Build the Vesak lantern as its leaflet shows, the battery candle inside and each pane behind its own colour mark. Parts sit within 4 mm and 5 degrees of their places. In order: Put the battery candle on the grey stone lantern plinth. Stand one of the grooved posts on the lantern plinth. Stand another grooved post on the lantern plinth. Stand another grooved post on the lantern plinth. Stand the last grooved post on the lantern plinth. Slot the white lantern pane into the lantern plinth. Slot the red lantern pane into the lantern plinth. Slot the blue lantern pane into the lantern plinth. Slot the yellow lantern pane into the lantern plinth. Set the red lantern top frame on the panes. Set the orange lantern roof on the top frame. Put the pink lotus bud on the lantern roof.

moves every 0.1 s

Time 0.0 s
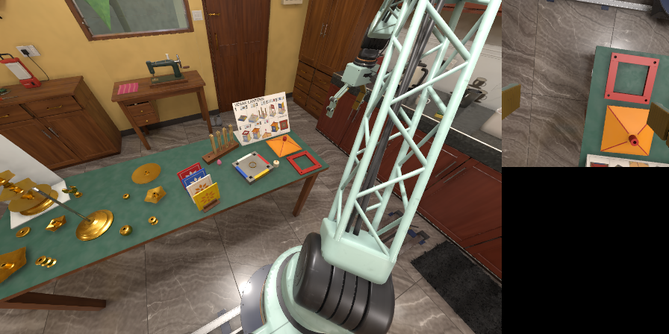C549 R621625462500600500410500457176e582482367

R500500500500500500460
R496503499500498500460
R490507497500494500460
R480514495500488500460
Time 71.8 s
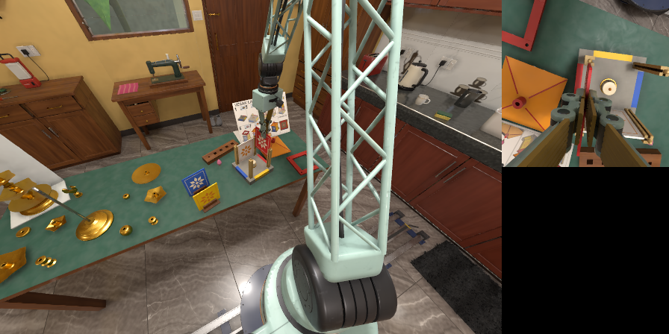C549 R514646438500600499422499438003e526471361

R500539500
R500537499
R500530499
R500522500
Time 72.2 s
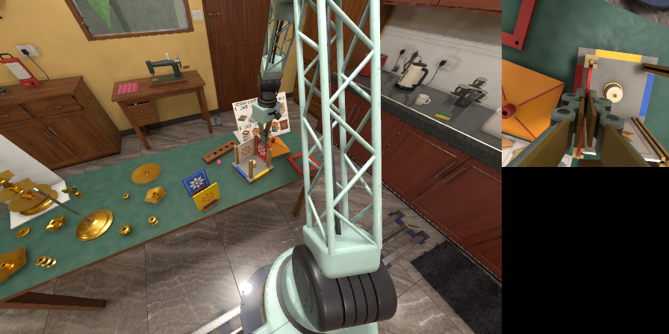C549 R514661438500600499422500438003e525479370

R500515500
R500510500
R500504500
R500501500
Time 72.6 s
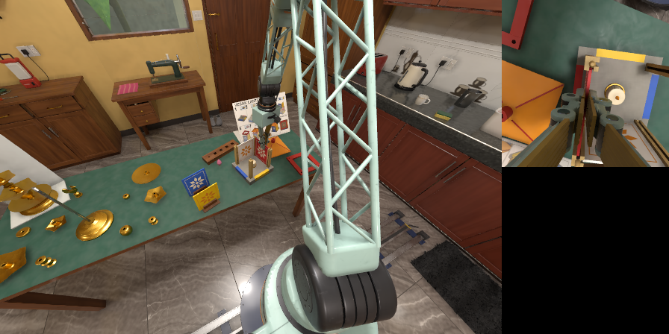C549 R514665438500600500422500438003e524482373

hold
hold
R500500500500500500524
hold
hold
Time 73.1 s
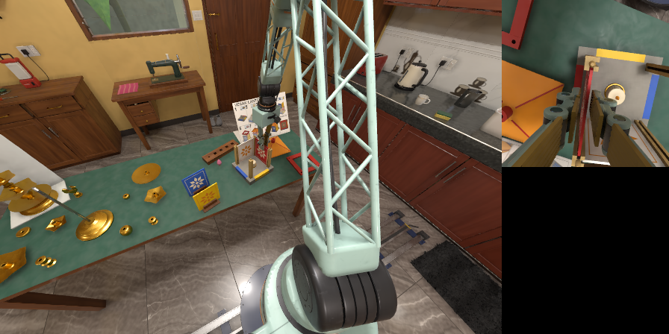C549 R514665438500600500422500438023e524482373

hold
hold
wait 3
R500492500
R500483500
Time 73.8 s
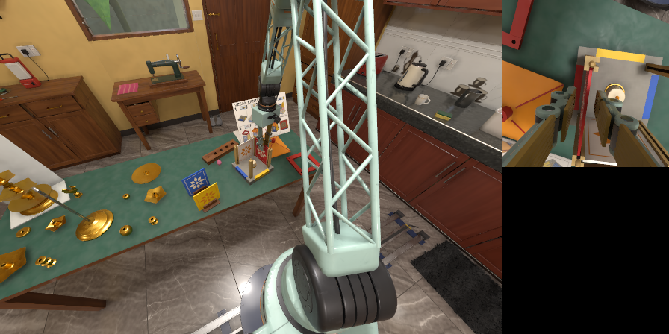C549 R514664438500600500422500438030e524481372

R500469499
R499461499500501500504
R492464495499504500500
R482475491499508500500
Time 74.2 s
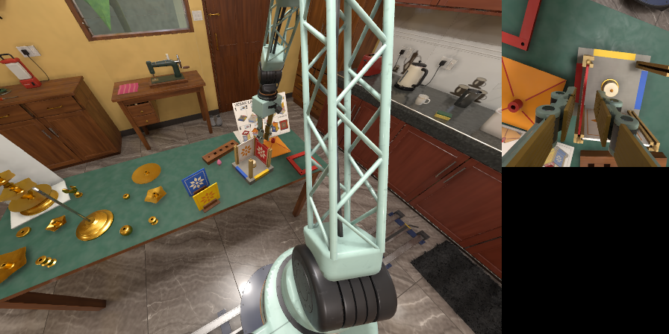C549 R513649437500600501420500440030e525473363

R469490484499514499500
R459499476499519500500
R453505474500521500500
R453506473499521500500
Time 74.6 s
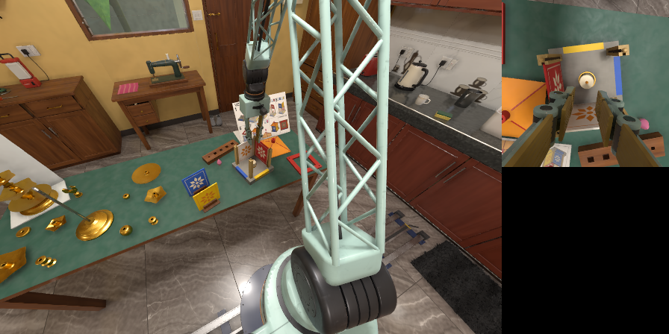C549 R497647428501600501407501463034e515470356

R453506473499521501500
R454507473499521502500
R454506473499521502500
R453507474499521502500
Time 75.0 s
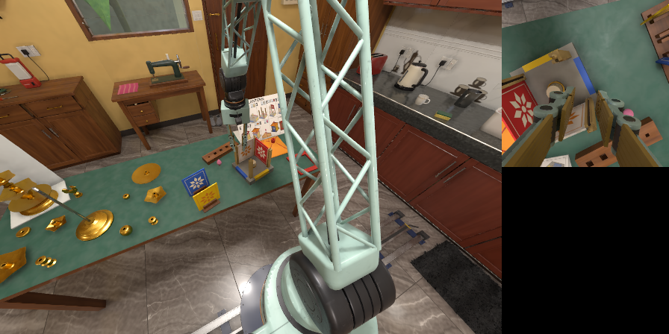C549 R477650416501600501400501494034e503469352

R453507474499521501500
R454507473499521502500
R453507473499521502500
R454506473499521502500
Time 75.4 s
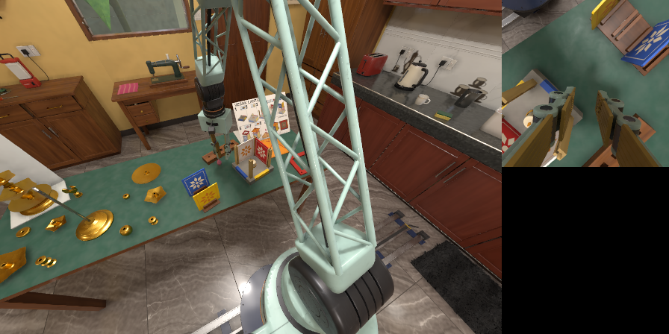C549 R457652404502600501404501526034e490470347

R453506474499521502500
R454506474499521502500
R453507473499521502500
R454507473499521502500
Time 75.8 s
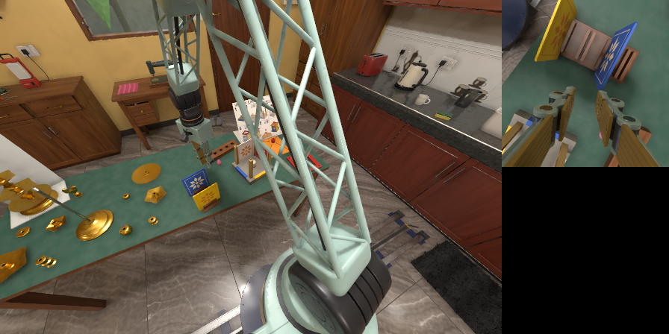C549 R437655392502600500417501556034e478472341

R457506476499519502500
R463505480499517502500
R474504485499512502500
R485502491499507502500
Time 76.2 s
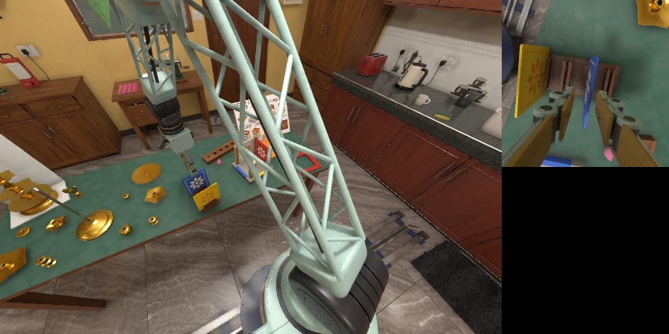C549 R422657383502600500433501575034e468475336

R493501497
hold
hold
R501500500500500501500
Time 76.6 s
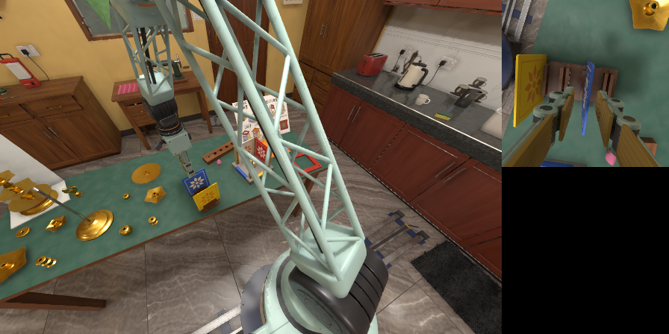C549 R420658382501600500435501576034e467475336

R500500500
hold
R500501500
R500508500
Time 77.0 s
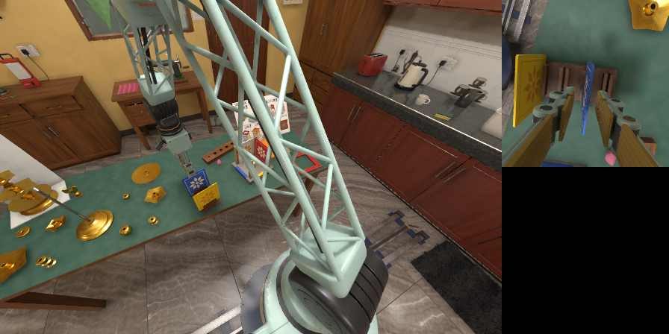C549 R420658382500600500435500576034e467475336

R500516500
R499524500
R500527500
R500523500
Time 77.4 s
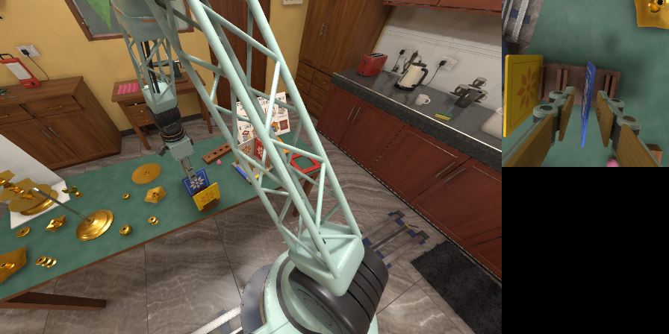C549 R420667382500600499435501576034e463481341

R500515500
R501506499
R500502500
R500500500
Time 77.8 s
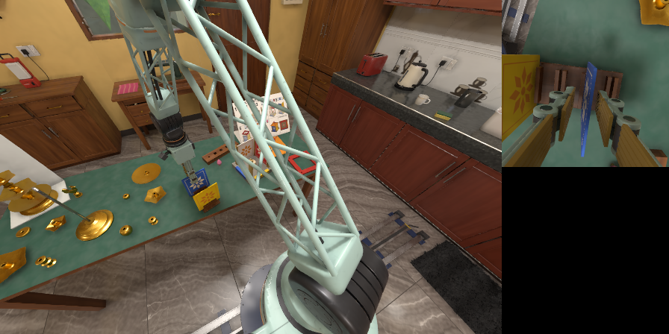C549 R420671382500600500435500576034e461483343

R500500500500500500466
hold
hold
hold
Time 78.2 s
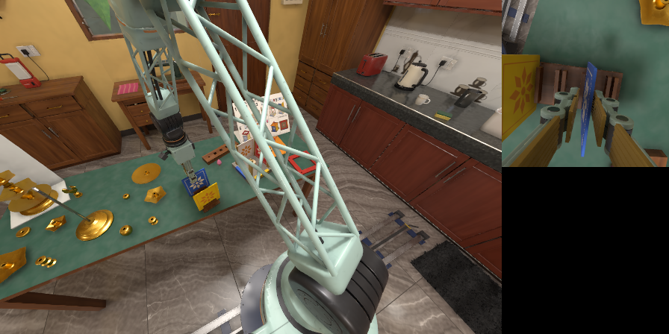C549 R420671382500600500435500576014e461483343

hold
hold
hold
hold
R500492500
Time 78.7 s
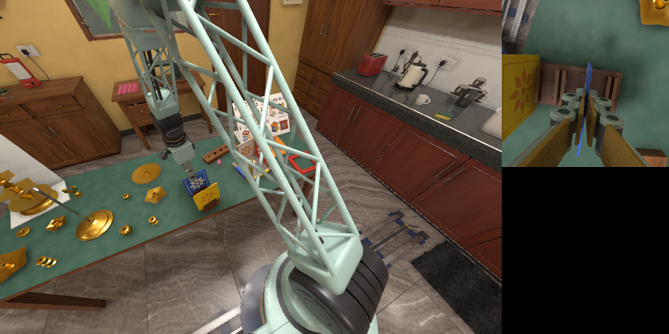C549 R420671382500600500435501576003e461483343

R500483500
R500474500
R502470501500498500500
R513468506500492500500
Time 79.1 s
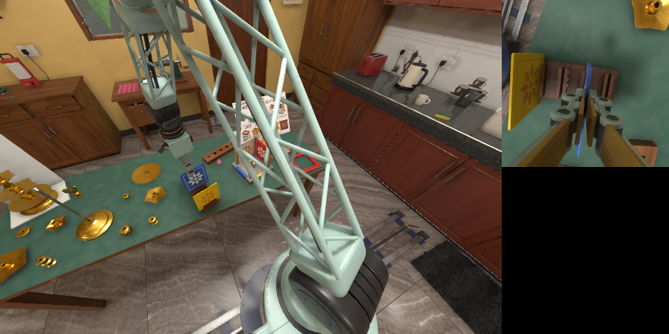C549 R421659383500600500433500575003e466477338

R525468512500485500500
R534470517499478500500
R540471519499474499500
R542472521500473498500
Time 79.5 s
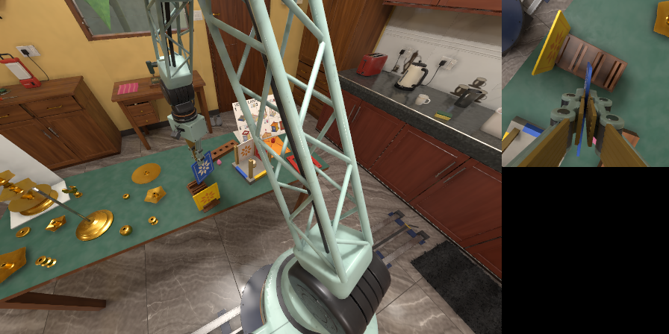C549 R436646390498600500412498547003e481468336

R542471521500473498500
R542471521500473498500
R542471521500473498500
R542472521501473498500
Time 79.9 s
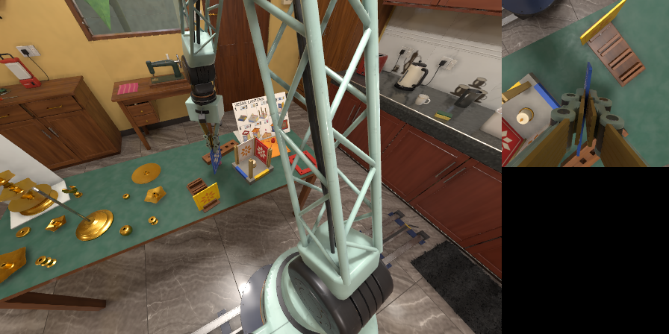C549 R454633399498600499400498508003e496461334

R543471521501473498500
R543472521501472498500
R542472521500472497500
R542472521500473497500
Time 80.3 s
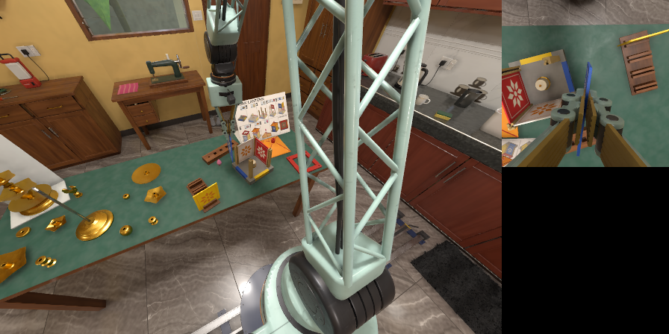C549 R473621408498600499406498466003e509456330

R541474520500474498500
R536483517501477498500
R528494515501482498500
R516510509501490497500
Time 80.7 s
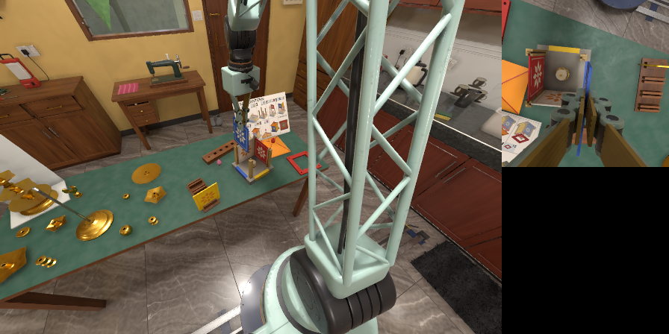C549 R486615415498600499421498439003e517454330

R506523504500496498500
R500523501
R500515501
R500506500501500500500
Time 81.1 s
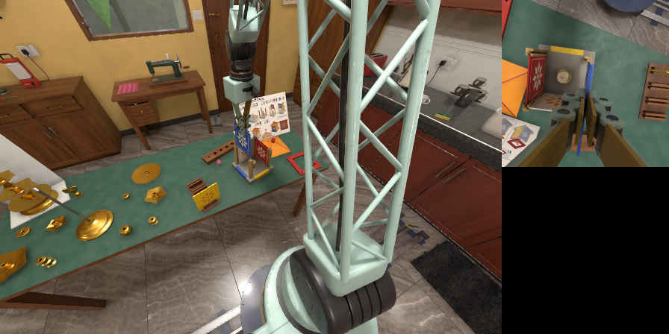C549 R487623416500600499422500438003e516457335

hold
hold
R500501500
R500503500
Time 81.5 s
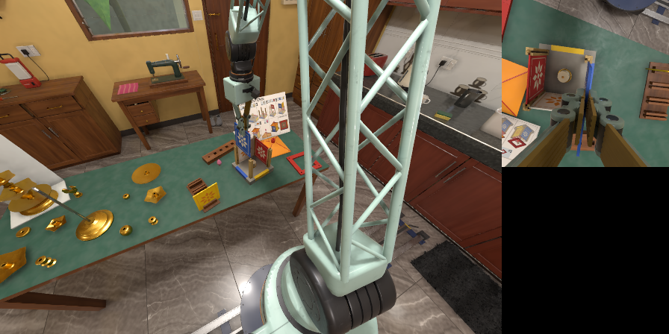C549 R487623416500600500422500438003e515457335

R499505500501500500500
R499505500
R500505500
R500506500
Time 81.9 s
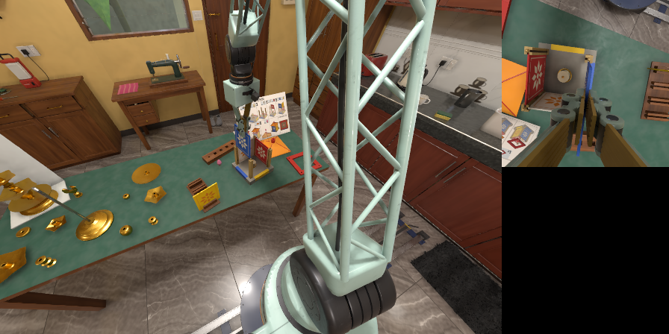C549 R487626416500600501422500437003e515458336

R500506500
R500506500
R500505500
R500505500
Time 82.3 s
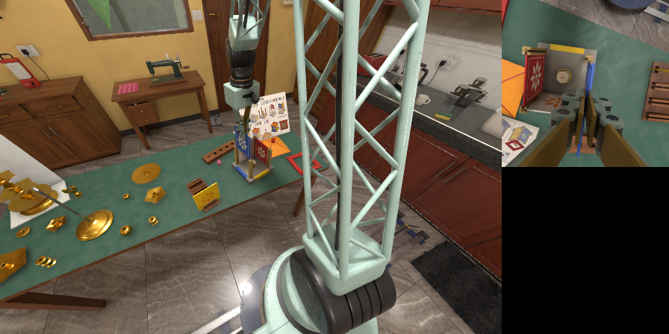C549 R487628416500600500422500438003e514459338

R500503500
hold
hold
R500507500
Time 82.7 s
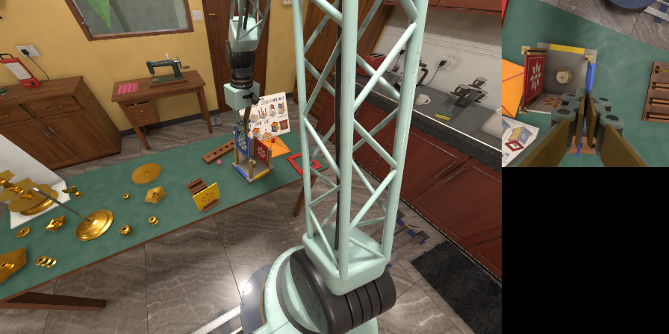C549 R487629416500600501422500438003e514459338

R500516500
R500527500
R500534499
R500539500
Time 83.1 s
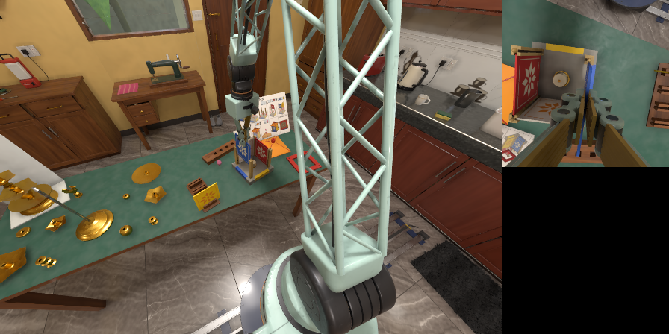C549 R487642416500600500422500438003e512463345

R500540500
R500539500
R500537500
R500530500
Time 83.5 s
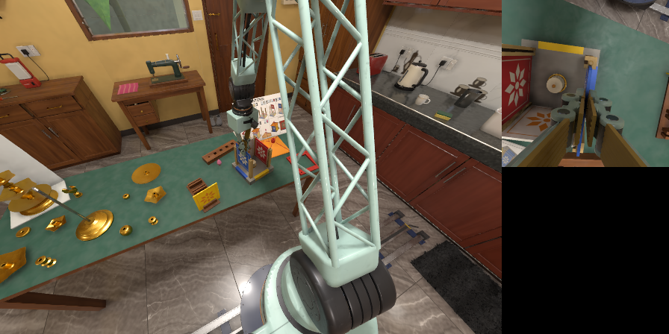C549 R487658416500600500422500438003e508472357

R500522500
R500515499
R500510499
R500505500
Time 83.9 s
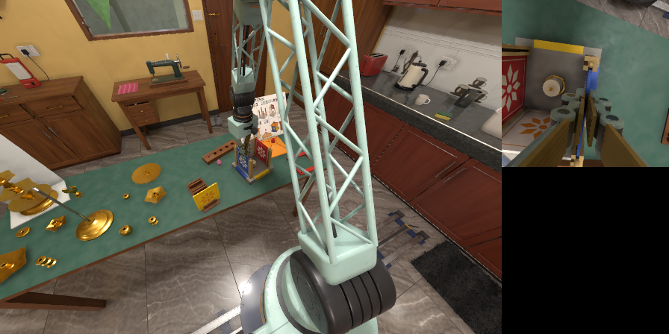C549 R487665416500600501422500438003e506476362

hold
hold
R500500500500500501524
hold
R500500500500500500500
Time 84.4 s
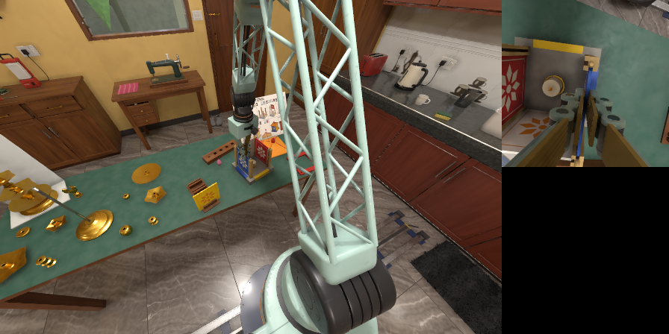C549 R487665416499600500422500438012e506476362

hold
hold
hold
hold
hold
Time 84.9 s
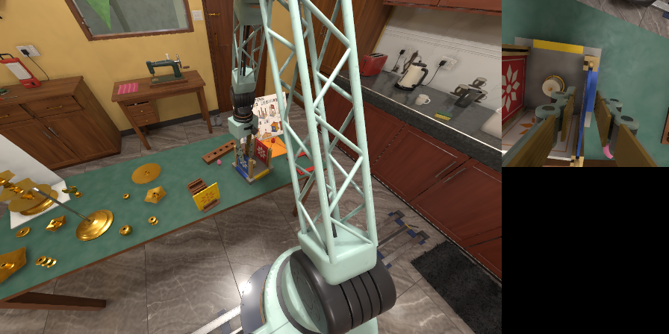C549 R487665416500600500422500438030e506476362

R500492500
R500483500
R501469499
R499462499500501500504
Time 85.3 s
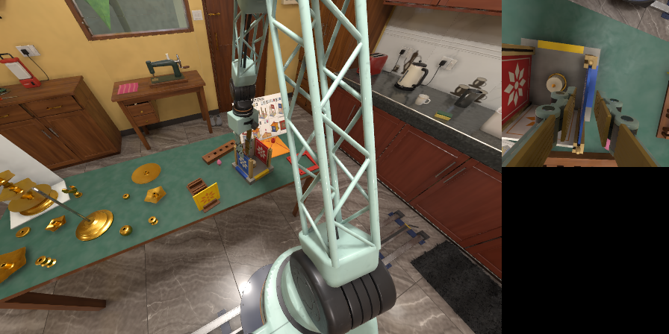C549 R487655416500600501422500438030e508472357

R494465493500505500500
R487476486499511500500
R477491476499520500500
R469501466499528500500
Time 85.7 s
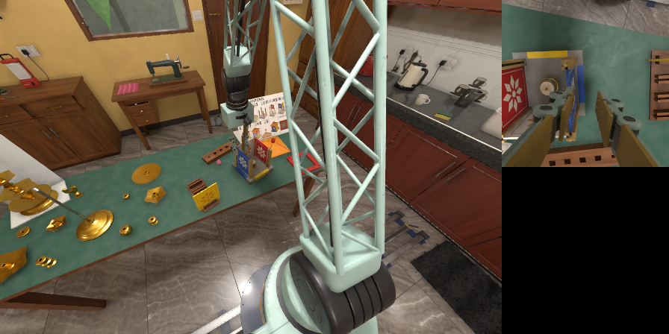C549 R480647408500600501410500457034e507465346

R465507462499531500500
R466509462499530500500
R466509463499530501500
R465509463499530501500
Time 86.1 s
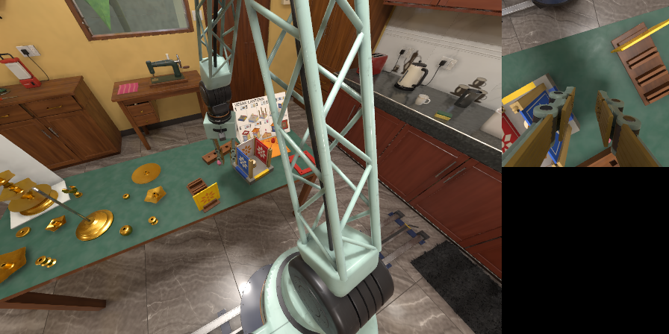C549 R465650391501600502400501503034e497464339

R466509462498530501500
R466509462498530502500
R466509463498530502500
R466509462499529502500
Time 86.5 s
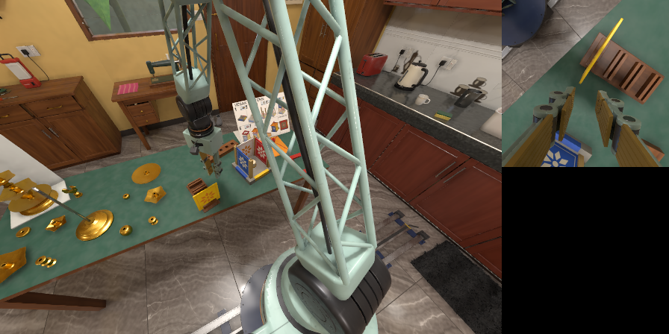C549 R451654375502600501411501547034e485465333

R467509465499528502500
R471508467498526502500
R477506475498520502500
R485504484498513502500
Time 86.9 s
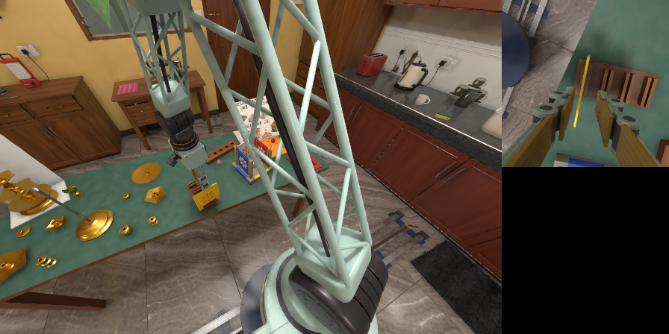C549 R439657362501600501433500574034e476466327

R492502492498507502500
hold
R499501499499500501500
hold
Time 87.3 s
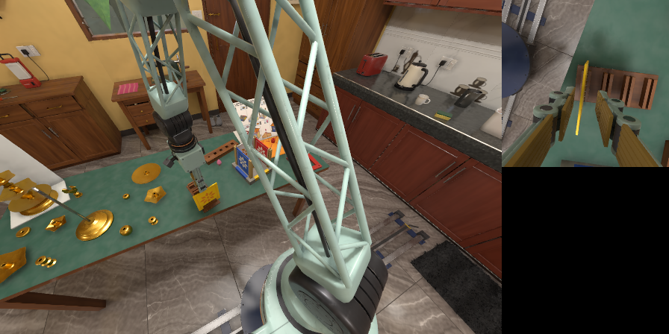C549 R438658361500600500436500577034e475466326

R500500500
hold
R500505501
R500512501
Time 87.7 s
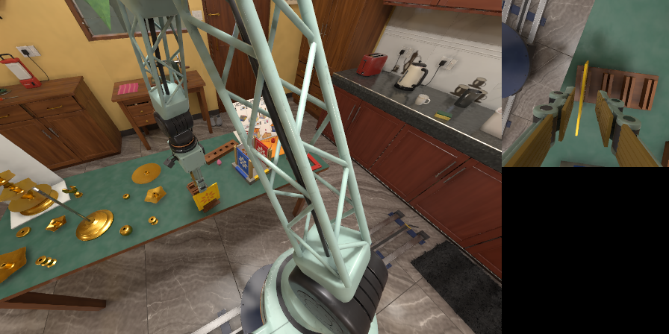C549 R438659361500600500435500576034e474467327

R500521501
R500527500
R500526500
R500518500
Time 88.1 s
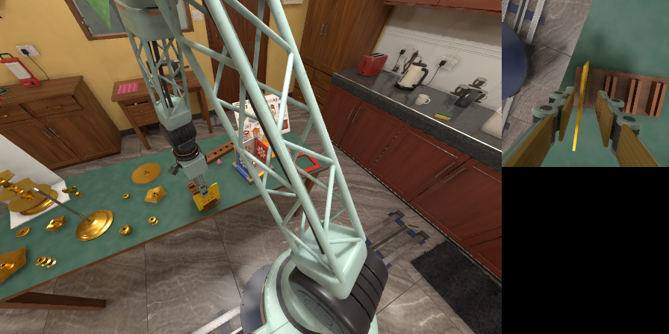C549 R438670361501600499435501576034e468473333

R500509499
hold
hold
R501499500500500500466
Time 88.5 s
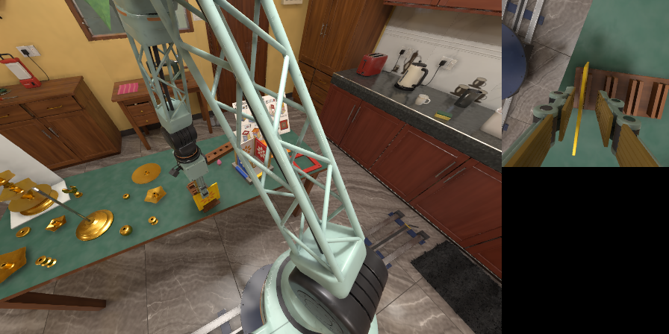C549 R438671361500600500435500576034e466475335

hold
hold
hold
hold
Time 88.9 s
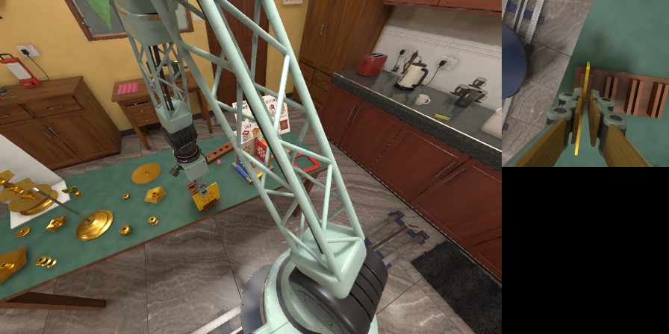C549 R438671361500600500435500576003e466475335

hold
hold
hold
R500493500
R500483500
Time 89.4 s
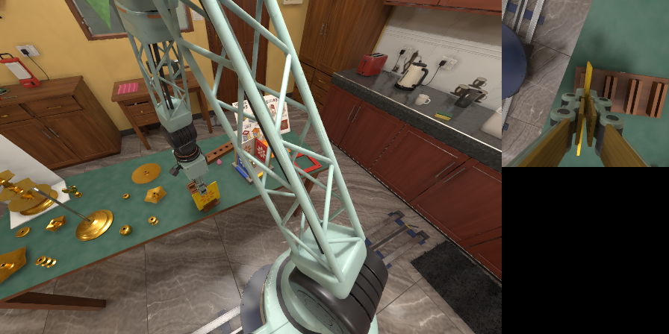C549 R438669361500600500435500576003e467474334

R501472500
R501464501
R503456503
R507451505
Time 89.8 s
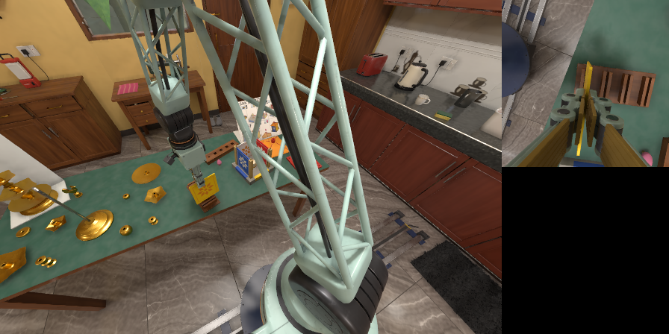C549 R439652362500600500435499576003e477464325

R513450510
R518452514
R524456518
R529461523
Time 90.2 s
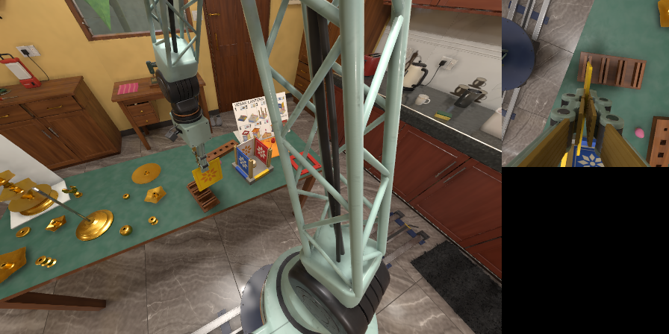C549 R448632368499600500435499576003e494454315

R534467526
R537473528
R539478530501501498500
R541483531
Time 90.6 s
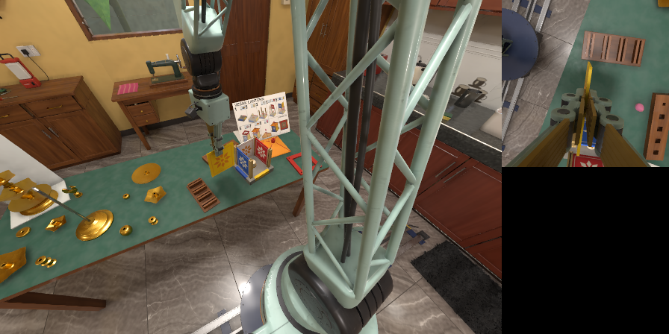C549 R464620381498600499436499577003e508450313

R543487532501501498500
R544490533
R544491533
R543492533
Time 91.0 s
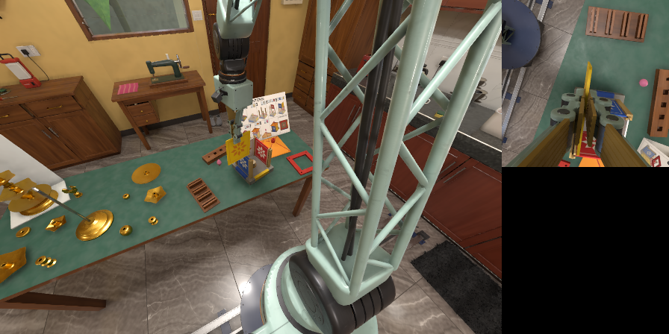C549 R482615395497600499436499577003e517449316

R544493533501501497500
R544495533
R543501532
R540508530
